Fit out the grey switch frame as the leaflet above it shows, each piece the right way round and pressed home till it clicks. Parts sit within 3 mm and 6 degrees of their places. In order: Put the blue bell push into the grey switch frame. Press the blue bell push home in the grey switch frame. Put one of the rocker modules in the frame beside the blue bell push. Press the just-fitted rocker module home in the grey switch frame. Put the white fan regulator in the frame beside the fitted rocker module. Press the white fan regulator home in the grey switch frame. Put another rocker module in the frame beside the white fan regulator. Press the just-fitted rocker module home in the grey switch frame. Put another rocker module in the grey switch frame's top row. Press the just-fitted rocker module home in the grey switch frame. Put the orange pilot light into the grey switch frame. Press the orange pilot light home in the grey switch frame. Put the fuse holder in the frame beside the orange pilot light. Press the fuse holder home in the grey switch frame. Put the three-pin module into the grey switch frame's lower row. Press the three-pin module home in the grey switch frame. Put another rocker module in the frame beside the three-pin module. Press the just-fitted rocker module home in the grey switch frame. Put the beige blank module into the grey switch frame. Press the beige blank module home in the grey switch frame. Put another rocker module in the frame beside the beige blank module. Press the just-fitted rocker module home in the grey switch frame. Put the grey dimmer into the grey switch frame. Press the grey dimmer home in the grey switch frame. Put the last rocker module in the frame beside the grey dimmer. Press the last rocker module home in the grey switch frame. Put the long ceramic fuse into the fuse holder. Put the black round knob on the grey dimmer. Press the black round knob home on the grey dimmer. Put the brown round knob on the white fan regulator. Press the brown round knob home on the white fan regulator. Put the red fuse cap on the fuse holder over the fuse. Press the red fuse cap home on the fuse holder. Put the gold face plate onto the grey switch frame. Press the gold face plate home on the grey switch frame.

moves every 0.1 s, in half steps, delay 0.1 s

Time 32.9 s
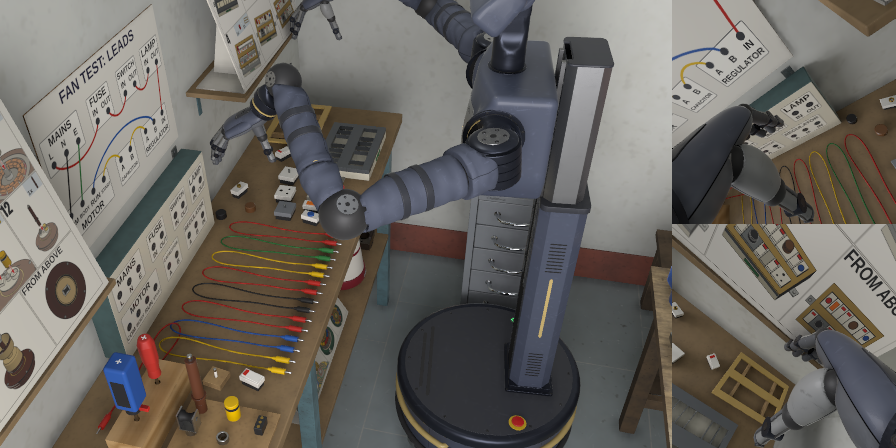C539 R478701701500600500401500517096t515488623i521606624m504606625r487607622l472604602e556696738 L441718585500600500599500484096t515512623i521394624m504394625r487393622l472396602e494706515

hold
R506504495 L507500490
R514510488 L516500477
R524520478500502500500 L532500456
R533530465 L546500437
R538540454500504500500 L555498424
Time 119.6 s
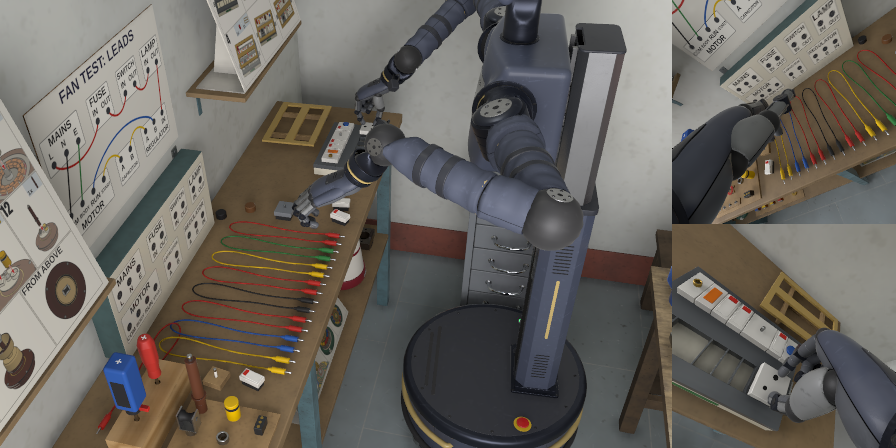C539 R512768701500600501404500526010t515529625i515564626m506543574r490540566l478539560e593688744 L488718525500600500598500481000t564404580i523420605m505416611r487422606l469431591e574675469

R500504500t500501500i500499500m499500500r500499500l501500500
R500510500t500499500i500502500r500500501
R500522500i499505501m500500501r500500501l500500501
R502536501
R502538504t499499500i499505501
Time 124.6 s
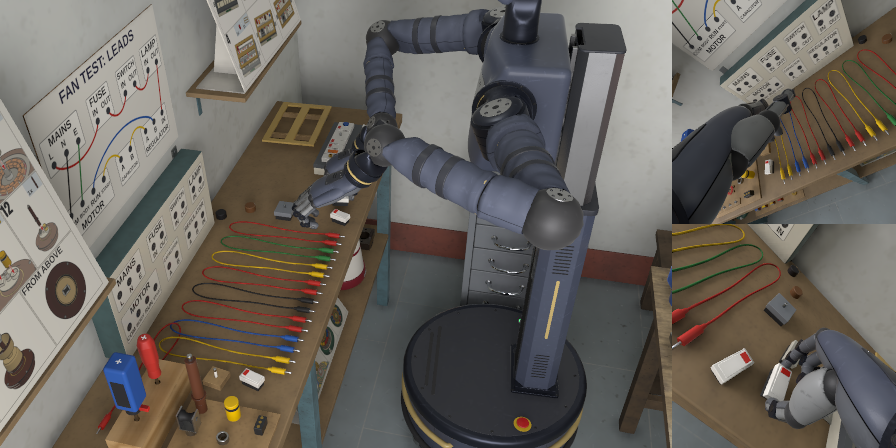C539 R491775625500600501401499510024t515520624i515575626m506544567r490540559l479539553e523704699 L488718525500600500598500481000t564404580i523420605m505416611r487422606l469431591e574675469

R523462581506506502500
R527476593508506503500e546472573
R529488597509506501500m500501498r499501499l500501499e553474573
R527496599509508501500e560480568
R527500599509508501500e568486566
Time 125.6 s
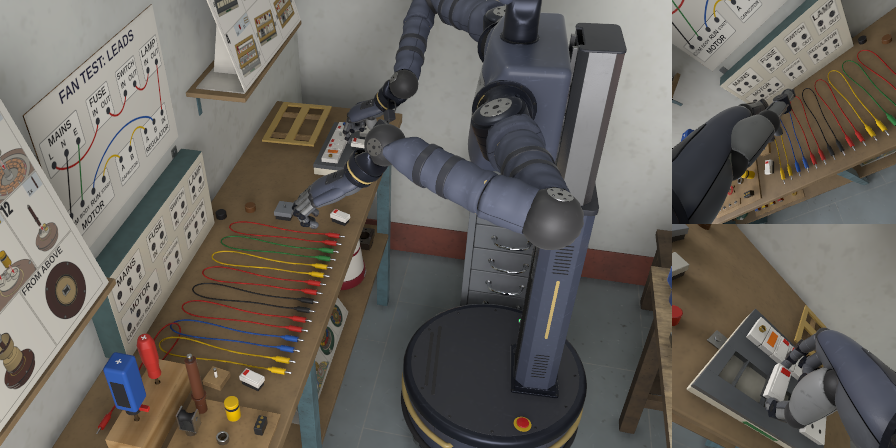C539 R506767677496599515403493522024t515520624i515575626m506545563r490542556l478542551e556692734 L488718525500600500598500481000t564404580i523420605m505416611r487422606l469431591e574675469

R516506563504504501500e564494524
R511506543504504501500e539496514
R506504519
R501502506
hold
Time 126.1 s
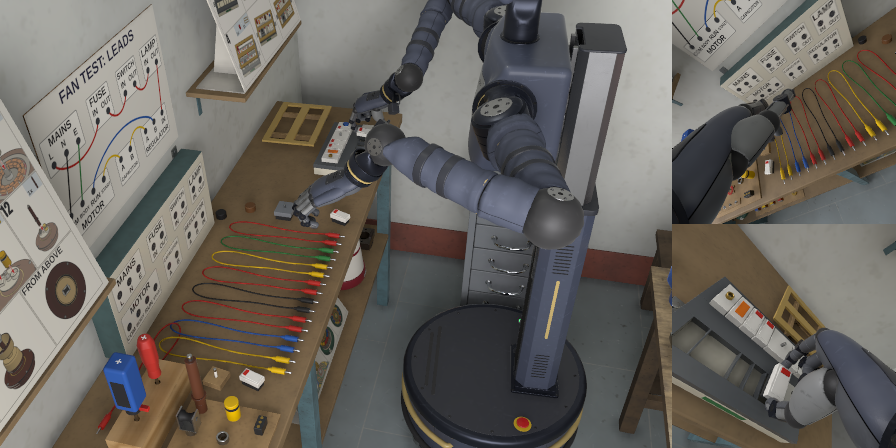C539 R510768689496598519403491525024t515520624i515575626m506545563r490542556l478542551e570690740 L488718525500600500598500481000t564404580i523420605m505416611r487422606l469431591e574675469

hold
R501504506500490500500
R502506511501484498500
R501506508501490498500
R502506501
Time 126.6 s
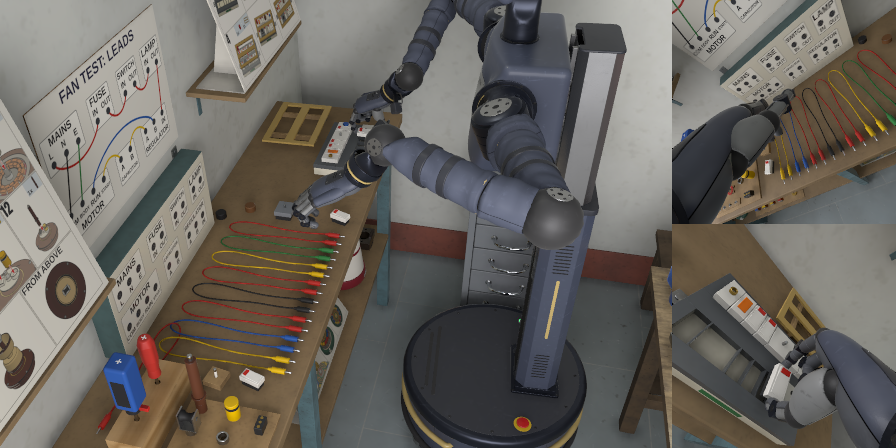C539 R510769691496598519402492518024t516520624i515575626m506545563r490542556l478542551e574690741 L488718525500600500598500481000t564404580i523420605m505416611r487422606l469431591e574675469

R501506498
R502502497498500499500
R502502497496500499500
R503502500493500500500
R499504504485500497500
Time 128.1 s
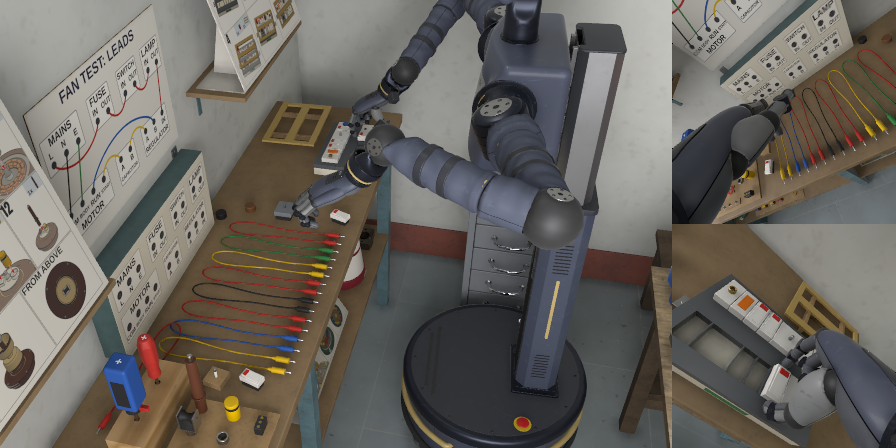C539 R510773692500600500402500518031t516516625i515580626m506545563r490542556l478542551e582689743 L488718525500600500598500481000t564404580i523420605m505416611r487422606l469431591e574675469

R498498499m500500506r500499507l500499504
R498490499501500498500m500500506l500499506
R503478500501502496500m500499505
R510468497499506492500r500500502l501499504
R522472494497508488500m500500502r500500502
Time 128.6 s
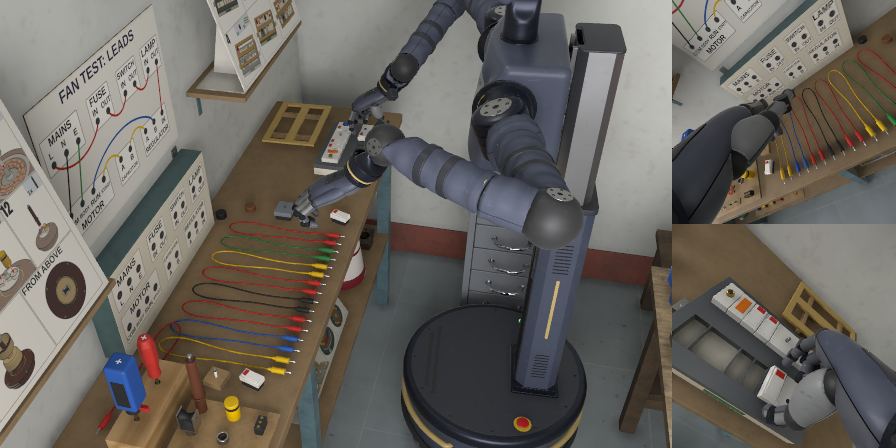C539 R510771692501600500402501519035t515513625i515581626m506544572r490540564l478539558e583688743 L488718525500600500598500481000t564404580i523420605m505416611r487422606l469431591e574675469

R537488492496510482500r500500502l500500501
R537502492497508483500
R520512497499504492500
R506520499e488498499
R500528500
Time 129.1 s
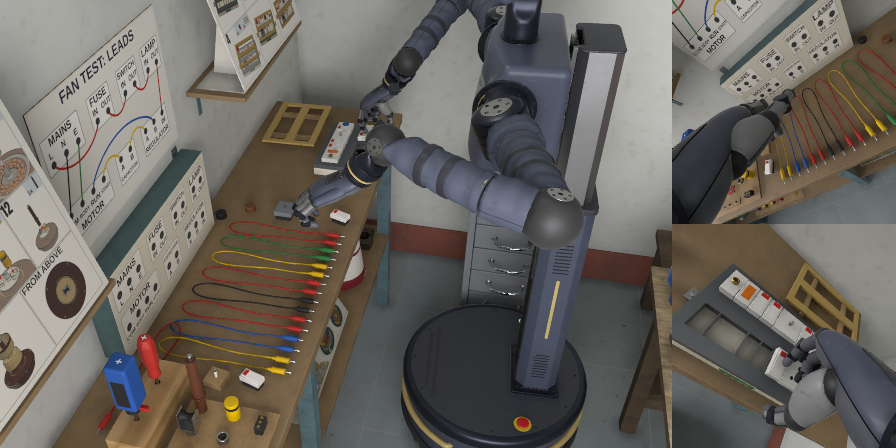C539 R518768690513599497404513526035t515512625i515581625m506544574r490540566l478539560e585687743 L488718525500600500598500481000t564404580i523420605m505416611r487422606l469431591e574675469

R503534502i501501500
hold
Ri502505501
R506528502497500490500i502505502
R507528500i502506502
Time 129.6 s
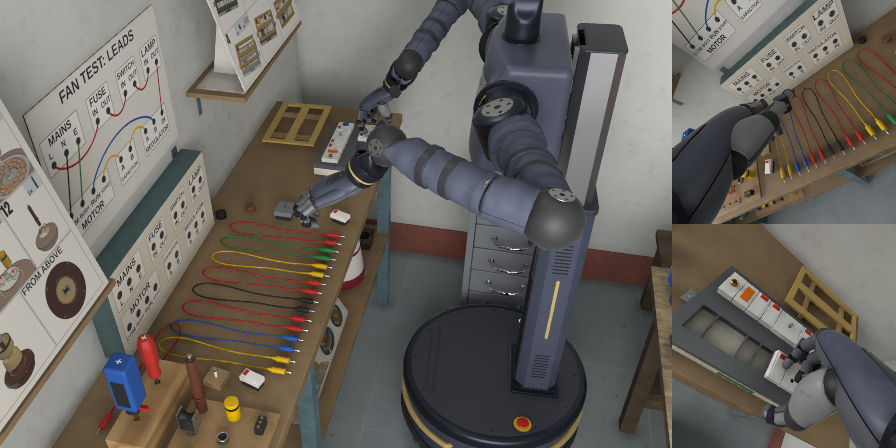C539 R517769691509600498404509526033t515512625i514577624m506544574r490540566l478539560e584687743 L489718524500600500598500481000t564404580i523420605m505416611r487422606l469431591e574675469

Ri502508502
R507522500i502509502
R507506500
R502494494t500498500i502511502
R491486486i501510501
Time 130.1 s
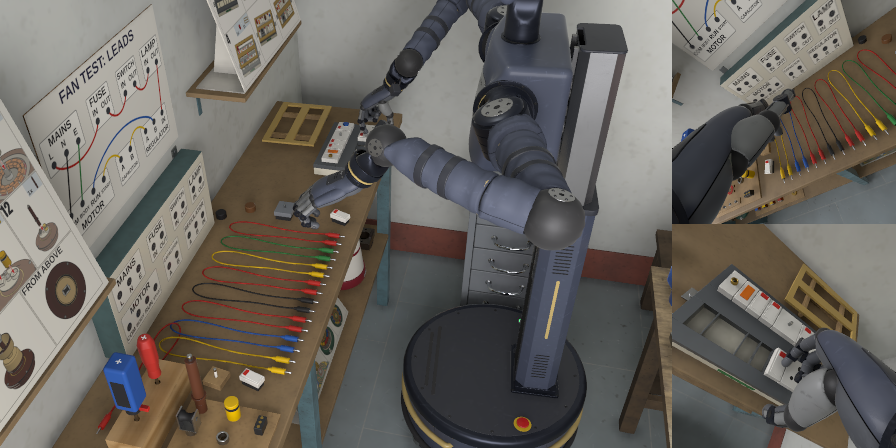C539 R518768690511599497404512526035t515513625i516581626m506544574r490540566l478539560e585687743 L489718525500600500598500481000t564404580i523420605m505416611r487422606l469431591e574675469

R476484468501500498500
R460488442500500503500i499497499
R447494423502500504500i499494499e383496470
R440498415502500504500i499494499e374496456
R437500413501500506500e379502442
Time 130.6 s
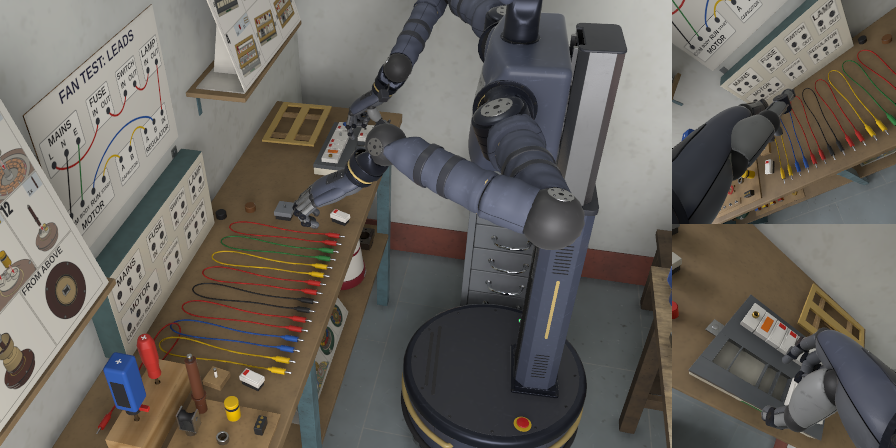C539 R509766679511599497404511526039t515510625i516585626m506544574r490540566l478539560e566686739 L489718525500600500598500481000t564404580i523420605m505416611r487422606l469431591e575675469

R438500411501500506500
R439500410501500506500
R439500410501500506500e409510425
R440502412503500507500e419510422
R439502414501500508500e430512420
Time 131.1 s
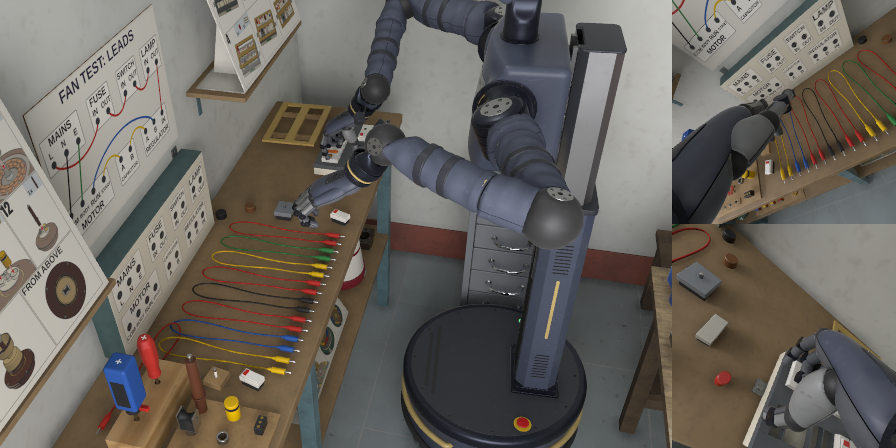C539 R492766654506600499404506526038t515510625i515583625m506544574r490540566l478539560e536688721 L488718525500600500598500481000t564404580i523420605m505416611r487422606l469431591e574675469

R440508415500500507500e439518417
R446518421501500506500e450522422
R458528438e465530435
R475534462500500503500e480524459
R489530485
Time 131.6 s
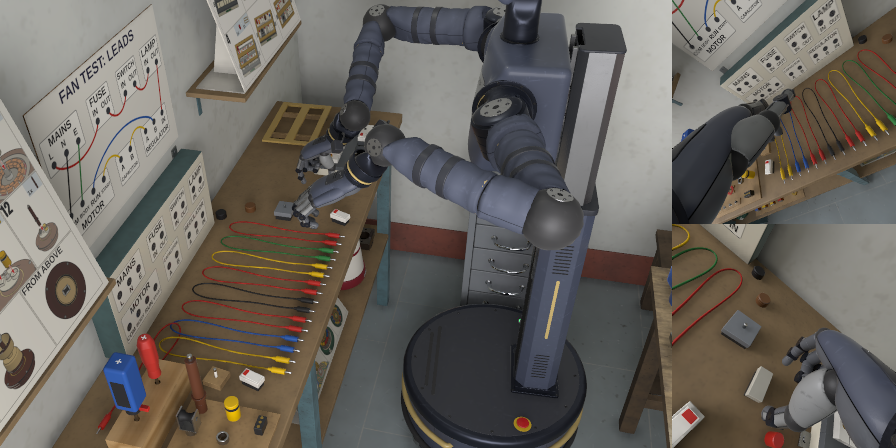C539 R475770631501600500404501527038t515510625i515583625m506544574r490540566l478539560e521694699 L488718524500600500598500481000t564404580i523420605m505416611r487422606l469431591e574675469

hold
hold
R500500503
hold
hold
R501510498499500502500
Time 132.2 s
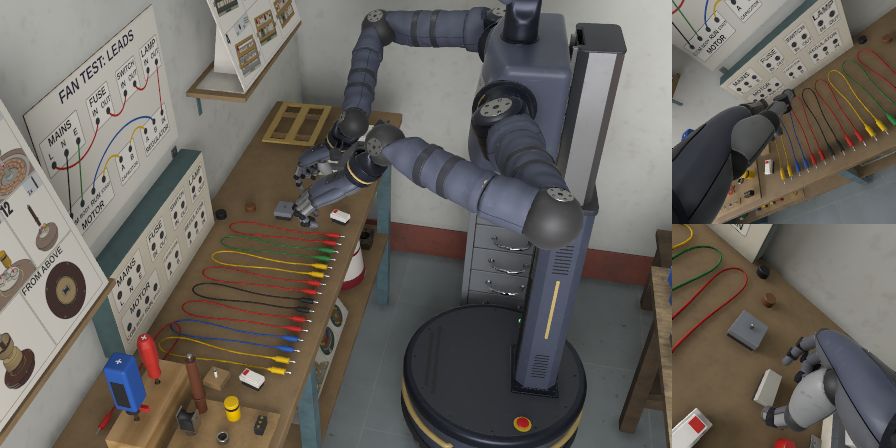C539 R475773630501600500404500527038t515510625i515583625m506544574r490540566l478539560e519696696 L488718525500600500598500481000t564404580i523420605m505416611r487422606l469431591e574675469

R501520498
R500524500
R500522500t500502499i500496500
R502516501t500510499i500488500
R502510501t500510500i500488500
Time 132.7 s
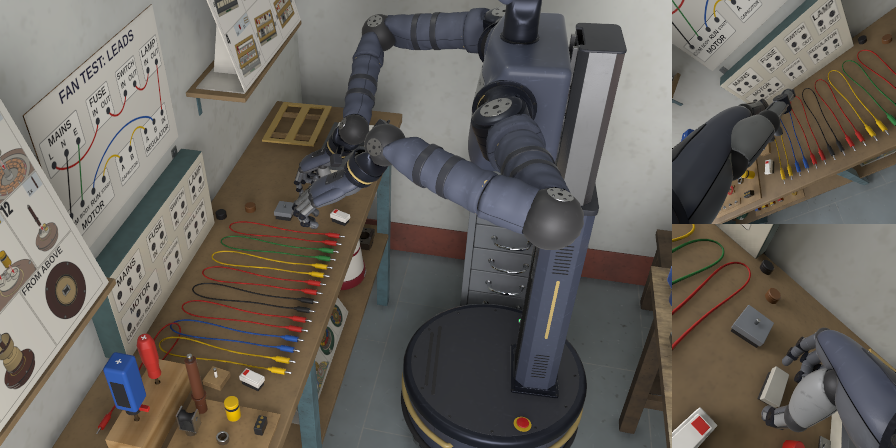C539 R475778630500600500404500527037t515511625i515582625m506544574r490540566l478539560e520699696 L488718525500600500598500481000t564404580i523420605m505416611r487422606l469431591e574675469

Rt500510500i500495500
R500502500t500499500i500499500
Rt500504499i500493499m500500499r500500499l500500499
Rt500508499i501487498m500500497r500500497l501500497
R500502500500498500500t501512498i502487497
R500498500t501514498i502486497m500500497r500500497l501501497
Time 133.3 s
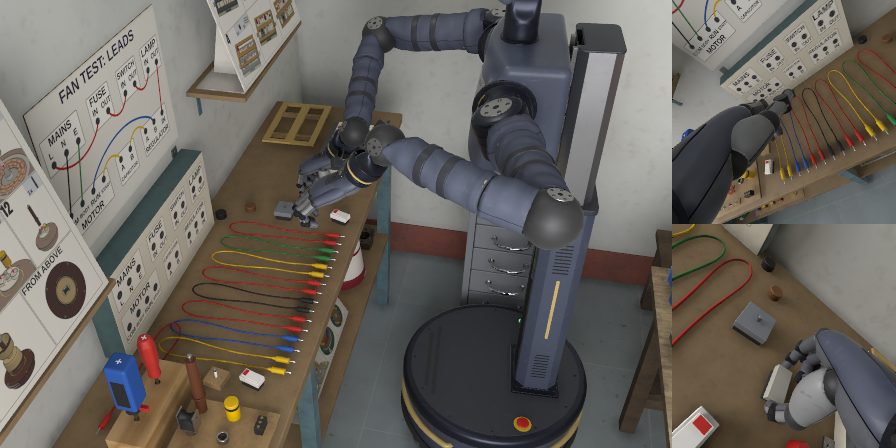C539 R475779630500600500404500527026t515517624i515573625m507544573r490540565l479539558e520700695 L488718525500600500598500481000t564404580i523420605m505416611r487422606l469431591e574675469

R502486501m500500497r500500497l501501497
R504468505502500501500m500500497
R514452522m500500497r500500497l500500498e507466525
R527446542504500501500e515458541
R539456562507500500500m500500497r500501497l500500498e528464557
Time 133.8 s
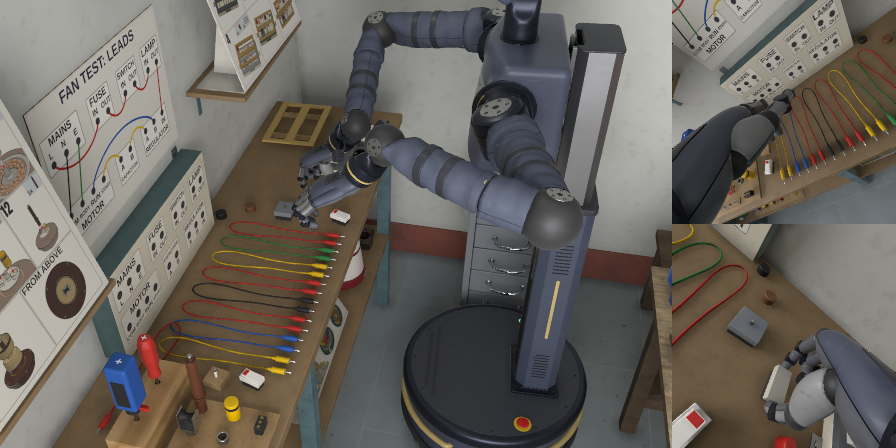C539 R476775631499600500403499526026t515517624i516572625m507544569r490540561l479540555e521696699 L488718525500600500598500481000t564404580i523420605m505416611r487422606l469431591e574675469

R547470576509500501500e538470567
R551482583509500501500m500500497l500501498e545474567
R551492583509500501500m500501497r499501498e551482566
R551498583509500501500e556486565
R552500585509500501500e563490563
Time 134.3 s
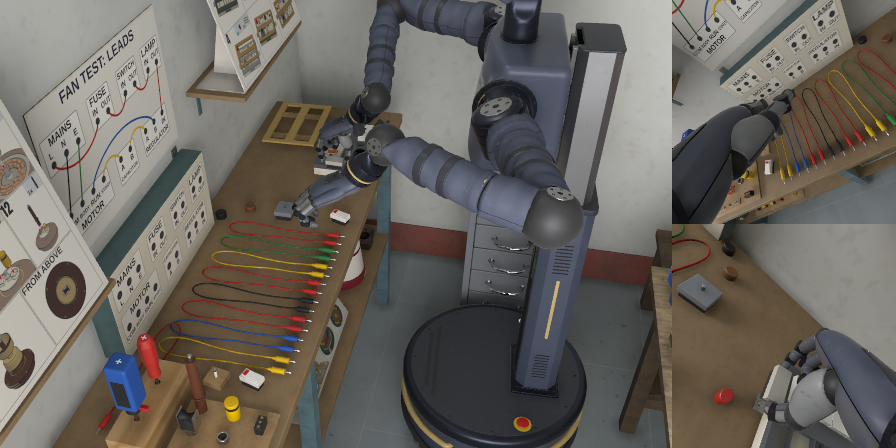C539 R489765653497600508403495525026t515517624i516572625m507544564r490541557l479541552e532688716 L488718525500600500598500481000t564404580i523420605m505416611r487422606l469431591e574675469

R552502585509500501500r500502499l500501499e570492563
R552504582509500501500e573496555
R548506577507500500500
R542510568507500500500e582516547
R531514549
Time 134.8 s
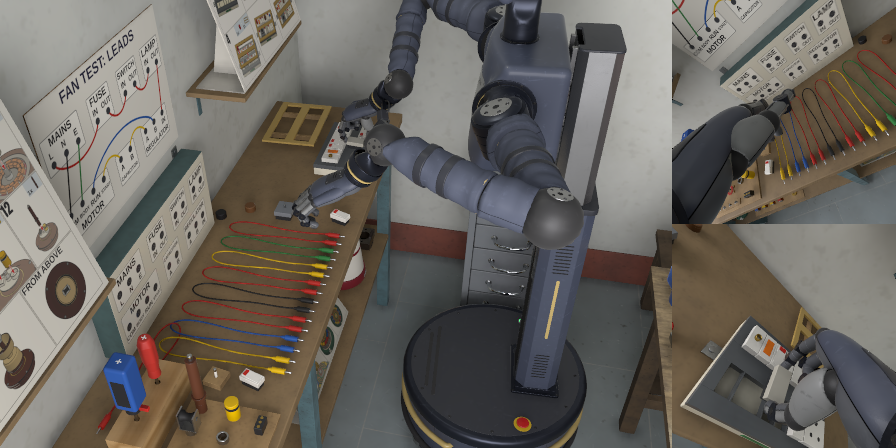C539 R503766676496599516403492525026t515517624i516572625m507545563r490543556l478542551e552686733 L488718525500600500598500481000t564404580i523420605m505416611r487422606l469431591e575675469

R519516531504500501500
R508510516
R502504504
hold
hold
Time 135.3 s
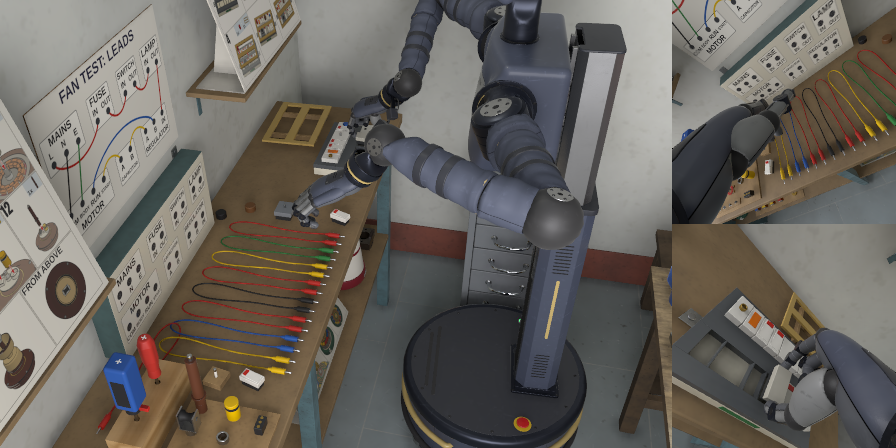C539 R508769684495598519403491524026t515517624i516572625m507545563r490543555l478542551e562689737 L488718525500600500598500481000t564404580i523420605m505416611r487422606l469431591e574675469

R500502503500502500500
R501504506500504500500
R499506504
R499506502e504512501
R501504498t502515498i501487498e507518500
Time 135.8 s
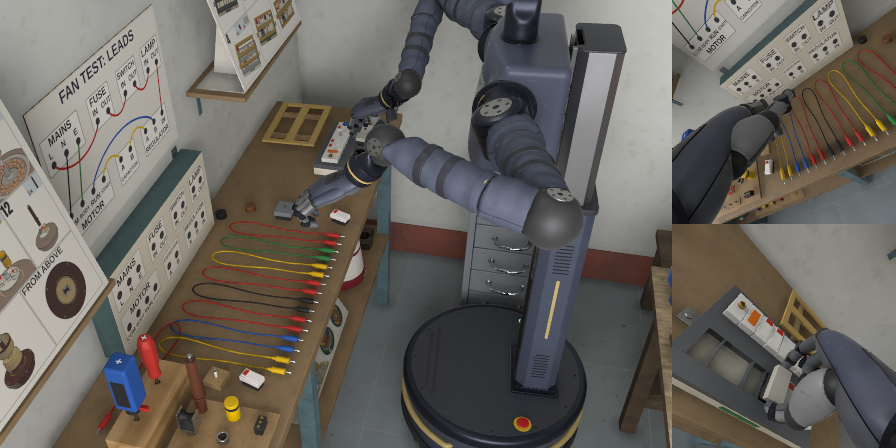C539 R508770685496598519404491526026t515517624i516572625m507545563r490543555l478542551e562690737 L488718525500600500598500481000t564404580i523420605m505416611r487422606l469431591e574675469

R502502497e506514502
R502500497496500499500
R503502500491500499500
R499504504484500498500
R499506509478502496500
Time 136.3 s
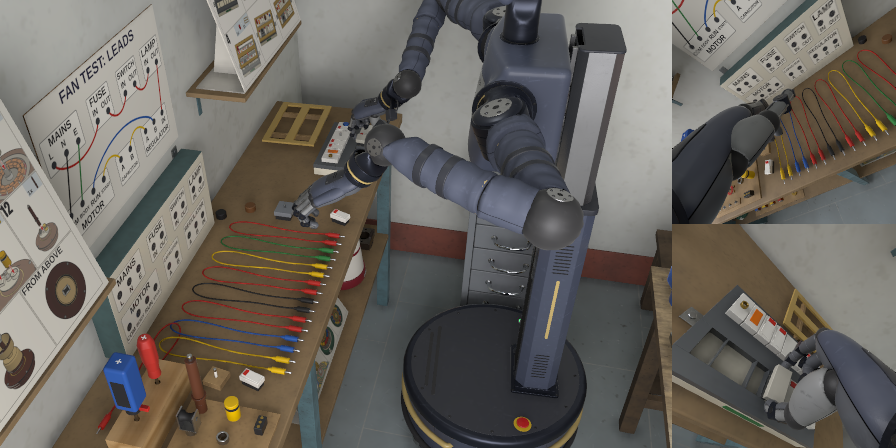C539 R508771684496599517404492526026t516518624i515573626m507545563r490543555l478542551e565692738 L488718525500600500598500481000t564404580i523420605m505416611r487422606l469431591e574675469

R497506510476502495500
R496508509481500496500t502510499i501489498
R496508505t500503500i500496500
R500506500500500500500t499499500i500501500
Rt499498500i500503500
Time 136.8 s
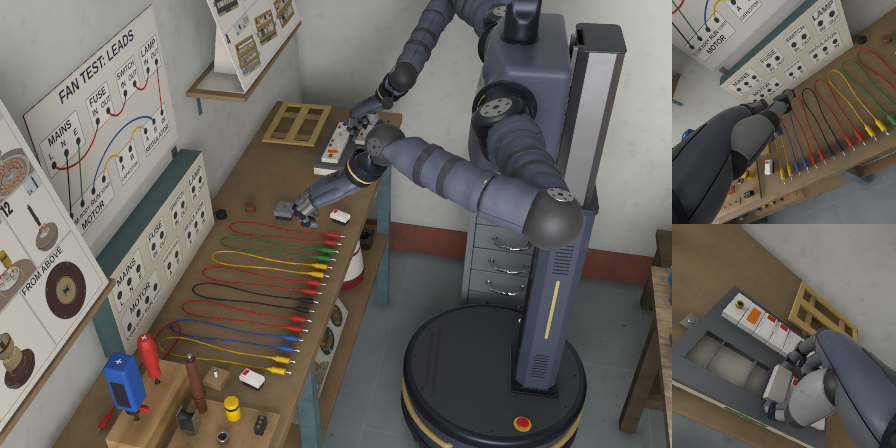C539 R508773686500600499404500528026t515517625i515573626m507545563r490543555l478542550e573691741 L488718525500600500598500481000t564404580i523420605m505416611r487422606l469431591e574675469

Rt500497500i501504500
Rt500496500i500504500
Ri500506500m500499505r500498504l500498504
Rm500498507l500499503
R500498500i500502500m500499509r500498507l501498506
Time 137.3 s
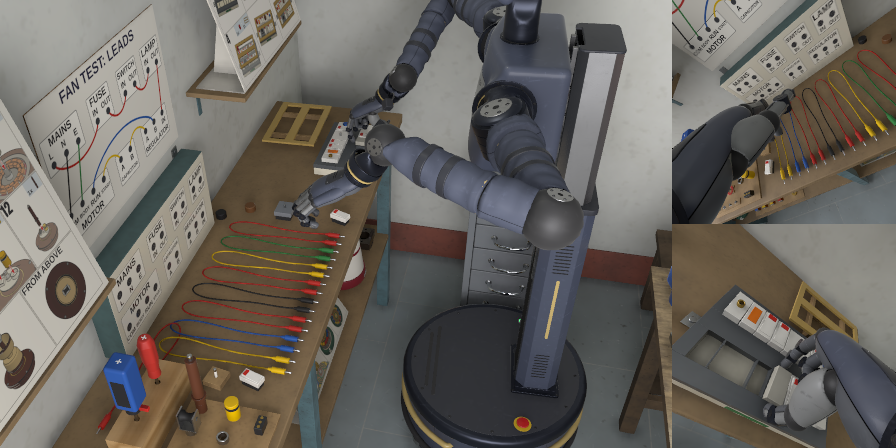C539 R508773685499600500404500528033t515514625i515578626m507545563r490543556l478542551e573691741 L488718525500600500598500481000t564404580i523420605m505416611r487422606l469431591e574675469

R500492500l501499503
R503482500500500497500m500501504r500500502l500500502
R510474500497498490500r500500502l500500502
R522476496496498485500r500499503
R539486494496498482500
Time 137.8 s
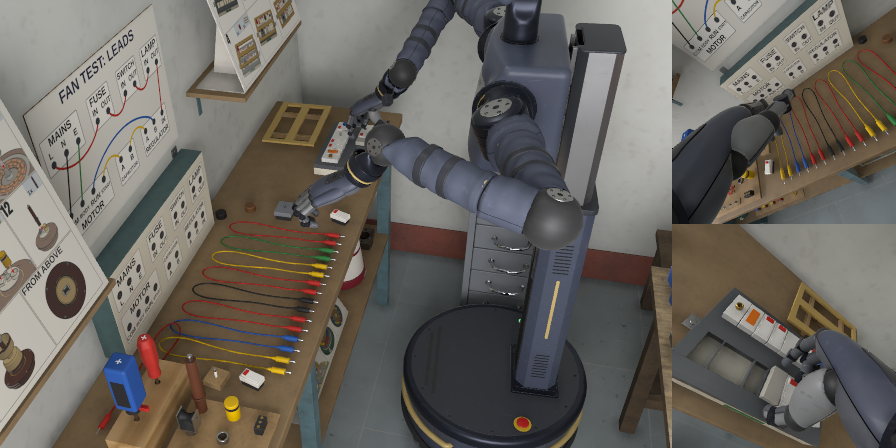C539 R509769685503600499404503527035t515512625i515581626m507544573r490541563l478540557e574690741 L488718525500600500598500481000t564404580i523420605m505416611r487422606l469431591e574675469

R538500495497498483500r500500502l500500502
R521510498m500500501r500500501e502496501
R504520501500500497500e491498499
R499526502l501500500
R504532501t500501500i500501500
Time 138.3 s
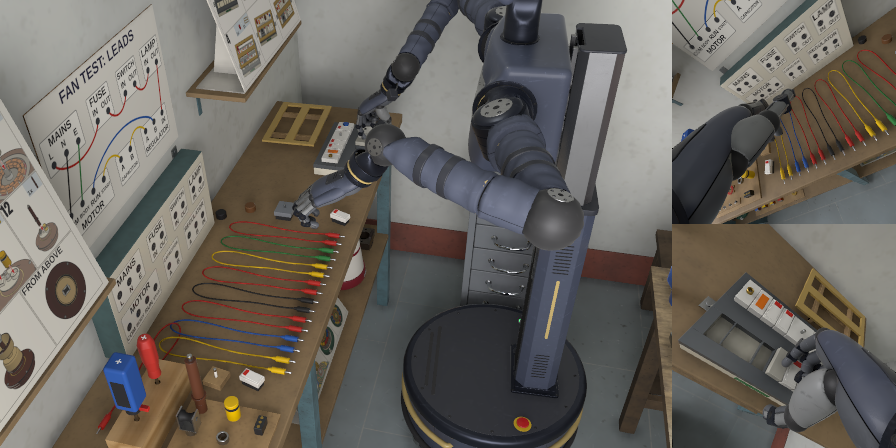C539 R516769684512599497404513526034t515512625i515579626m507544574r490540566l478539559e576688742 L488718525500600500598500481000t564404580i523420605m505416611r487422606l469431591e574675469

R506530502i500504500
hold
Ri501506501
Ri501507502
R507520500i501508502
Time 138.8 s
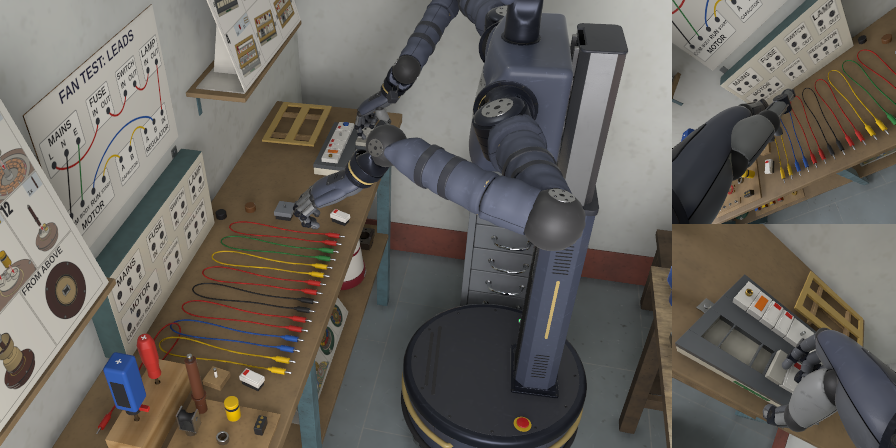C539 R515770684509600497404510526032t515513625i514576624m507544574r490540566l479539559e576688742 L489718524500600500598500481000t564404580i523420605m505416611r487422606l469431591e574675469

R507506500i501509502
R502494497t500498500i502511501
R497488488499502494500i502510500
R487484466498504499500i501504500
R480486439500506503500i499497500
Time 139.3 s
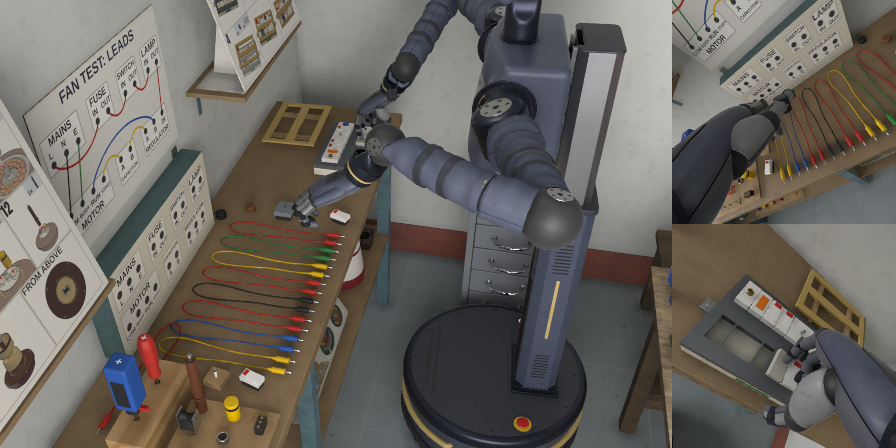C539 R516769684512599497404513526037t515512625i516586626m507544575r490540566l479539559e575688742 L488718525500600500598500481000t564404580i523420605m505416611r487422606l469431591e574675469

R476492421503508502500i499495500e390506460
R470498412503510502500i499496500e376510443
R467500405502512504500e377514431
R467500405501512506500e388520419
R470500405501512506500
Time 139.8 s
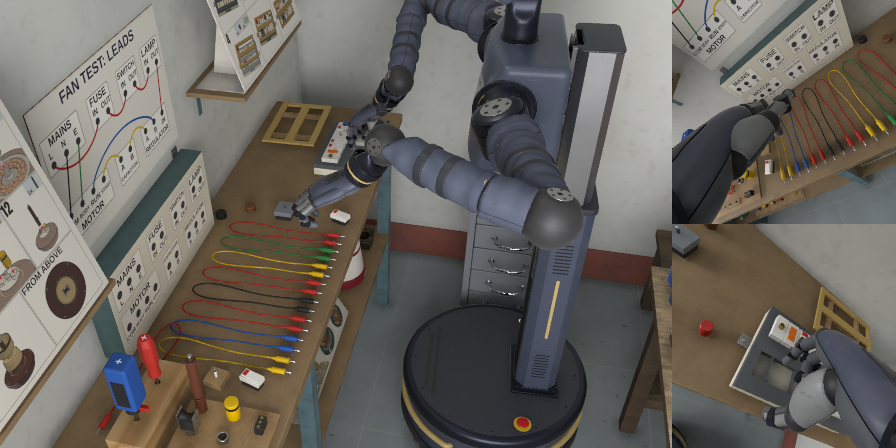C539 R509766664510599497406510534038t515511625i515584626m507544575r490540566l479539559e547690729 L488718525500600500598500481000t564404580i523420605m505416611r487422606l469431591e574675469

R470500405502512504500
R467500405502510504500e423522402
R467500405502510504500e433520398
R469502406501510506500e445520399
R469506406503510507500e454522396
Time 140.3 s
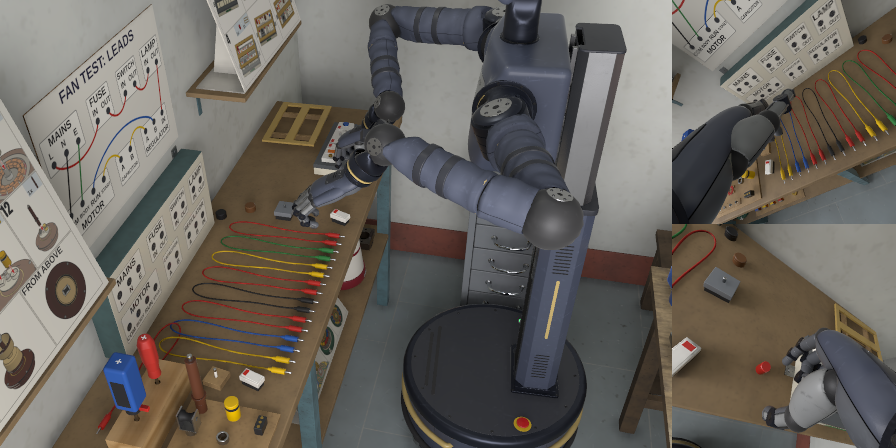C539 R499766635505600498411505545038t515511625i515583626m507544575r490540566l479539559e523697703 L488718525500600500598500481000t564404580i523420605m505416611r487422606l469431591e574675469

R469510409504510505500e465524398
R474518417502510504500e476526406
R478524435499508504500e487522426
R488528462
R494524484499502502500
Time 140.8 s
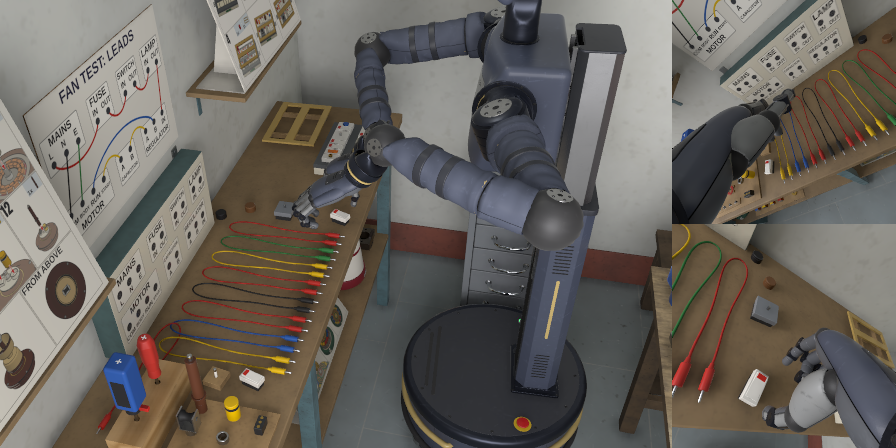C539 R491770612501600500415501553038t515511625i515583626m507544575r490540566l479539559e514703677 L488718524500600500598500481000t564404580i523420605m505416611r487422606l469431591e574675469

R499512494
hold
hold
R502510501
R502520501502500501500
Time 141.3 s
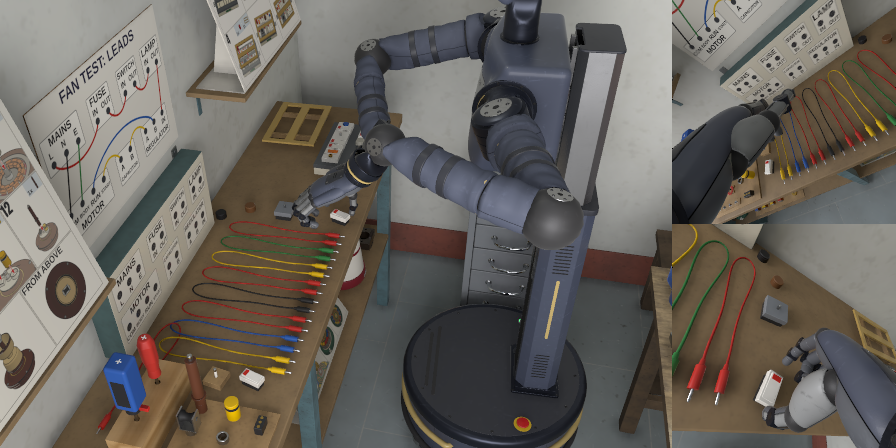C539 R490773609500600500416500554038t515511625i515583626m507544575r490540566l479539559e514706674 L488718525500600500598500481000t564404580i523420605m505416611r487422606l469431591e574675469

R500524503
R502522501t500502500i500498500
R502516501t500510500i500490500
R500510500t500510500
Rt501510500i500489500
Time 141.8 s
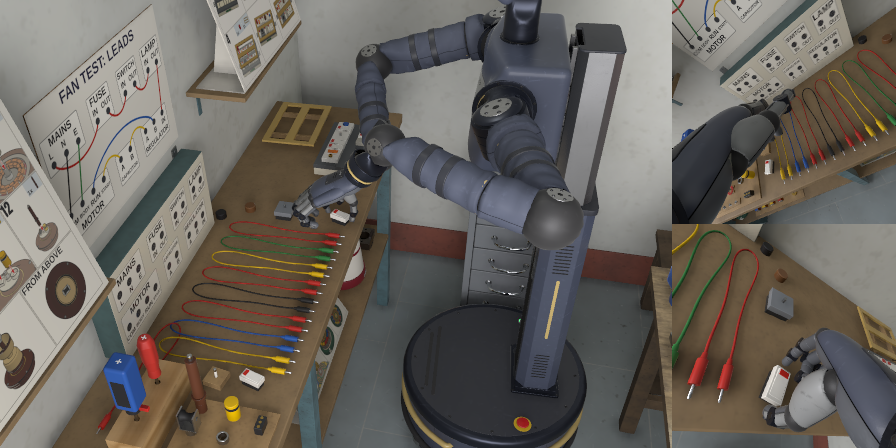C539 R491779609500600500416500554036t515512625i515582626m507544575r490540566l479539559e515709673 L488718525500600500598500481000t564404580i523420605m505416611r487422606l469431591e574675469

Rt500502499i500496499m500500499
Rt501506498i501491498m500500497r500500498l500500498
Rt501511498i502487497r500500497
Rt501513498i501489498m500500497r500500497l501500497
R502498501t501514498i501488498m500500497r500500497
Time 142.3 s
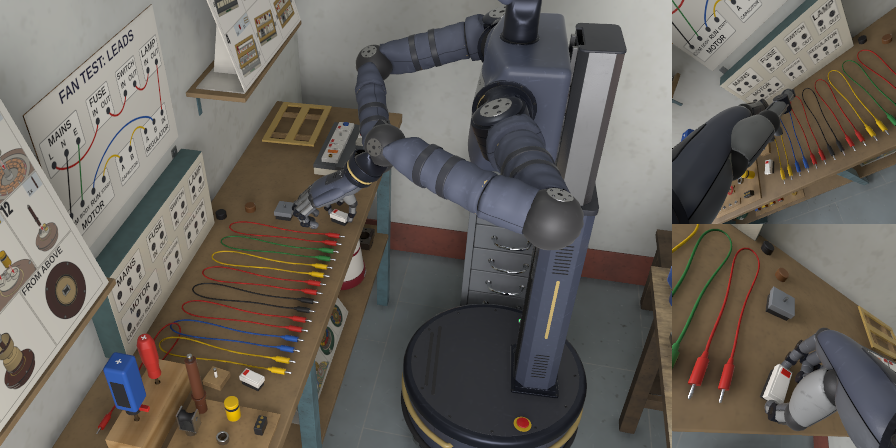C539 R490779609500600500416500554026t515518624i516573625m507544572r490540564l479539558e515709673 L488718525500600500598500481000t564404580i523420605m505416611r487422606l469431591e574675469

R502484504m500500497r500500497l501500498
R502466511500498500500m500500497r500500497l500500498
R507454535503496500500e498464538
R513452561504492501500m500500497r500500497l500500498e502456558
R519464583507488500500e511458577
